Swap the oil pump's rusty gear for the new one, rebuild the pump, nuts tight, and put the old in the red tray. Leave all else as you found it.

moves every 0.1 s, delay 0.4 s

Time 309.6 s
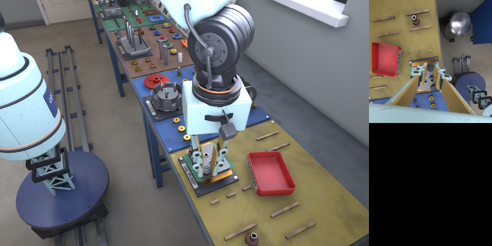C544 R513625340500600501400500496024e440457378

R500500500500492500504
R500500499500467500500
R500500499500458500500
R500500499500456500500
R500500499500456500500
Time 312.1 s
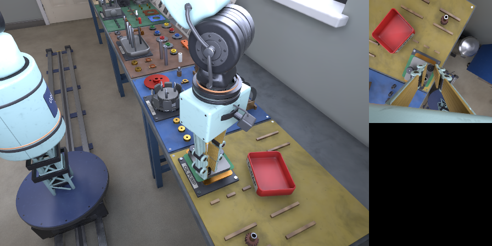C544 R513625340500600500421500439024e440457379

R500500500500543500500
R500500500500543500500
R499500500500542500500
R499500500500524500510
R500500499500492500504
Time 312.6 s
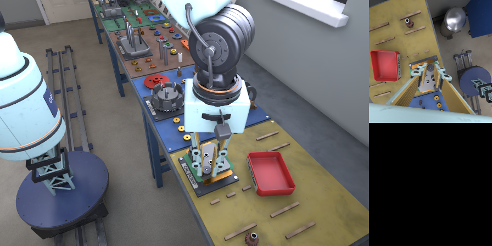C544 R513625340500600500401500510024e440457379

R500500499500467500500
R500500499500457500500
R500500500500456500500
R500500500500457500500
R500500500500458500500
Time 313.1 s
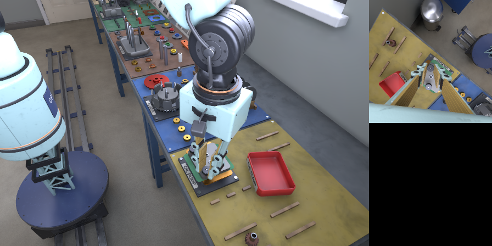C544 R513625340500600500416500554025e440457379

R500500500500458500500
R500500500500457500500
R500500500500457500500
R500500500500458500500
R500500500500458500500
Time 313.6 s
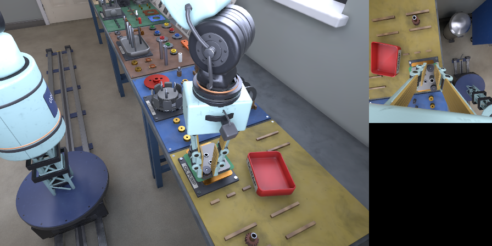C544 R513625340500600500402500480028e440457379

R500500500500458500500
R500500500500457500500
R500500500500460500500
R500500500500475500500
R500500500500491500500
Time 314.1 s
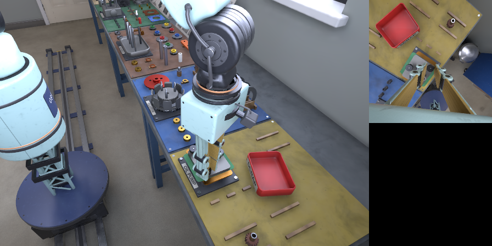C544 R513625340500600500443500418028e440457379

R500500500500499500500
hold
R500500500500503500484
R500500500500517500500
R500499501500533500500
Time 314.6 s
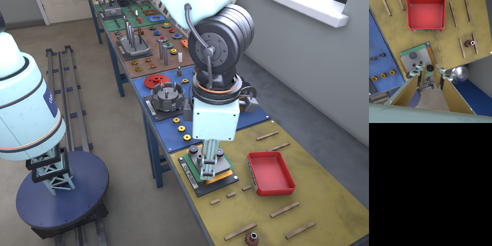C544 R513625340500600500493500400028e440457379

R500499501500541500500
R500499500500543500500
R500499500500543500500
R500499500500543500500
R500499500500542500500
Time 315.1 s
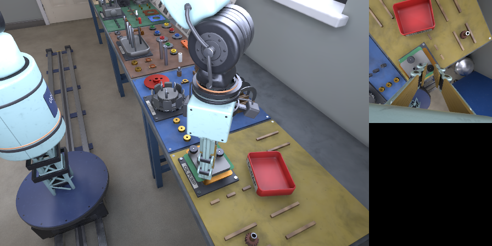C544 R513625340500600500463500407024e440457379

R500499500500542500500
R500499500500542500500
R500499500500543500500
R500499500500543500500
R500499500500542500500
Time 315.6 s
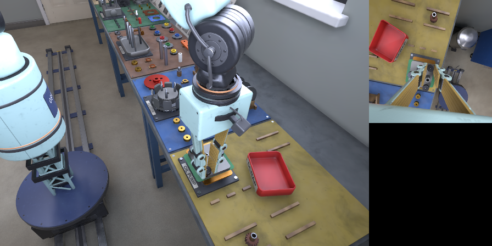C544 R513625340500600500409500458023e440457379

R500499500500542500500
R500499500500543500500
R500499500500524500510
R500499500500491500505
R500499499500466500500
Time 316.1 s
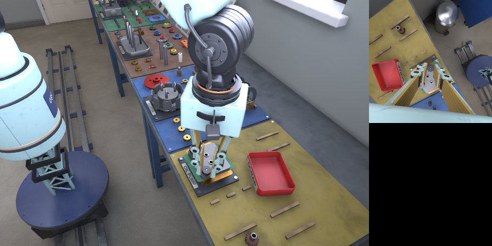C544 R513625340500600500406500533023e440457379

R500500499500457500500
R500500499500457500500
R500500500500457500500
R500500500500457500500
R500500500500457500500
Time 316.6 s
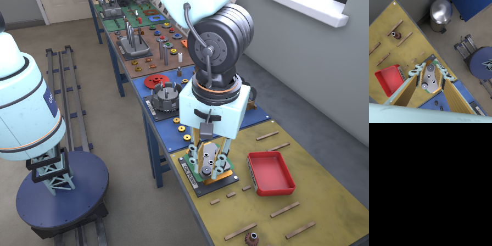C544 R513625340500600500405500533029e439457379

R500500500500465501483
R500500501500494500500
R500501501500525500500
R499500501500541500500
R499500501500544500500
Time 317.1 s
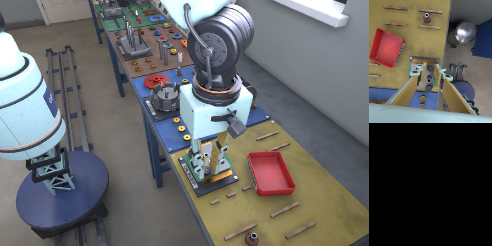C544 R513625339500600500409500458029e439457378

R499500501500544500500
R500500501500544500500
R500500500501544500500
R500500500501542500510
R500500499500519500505
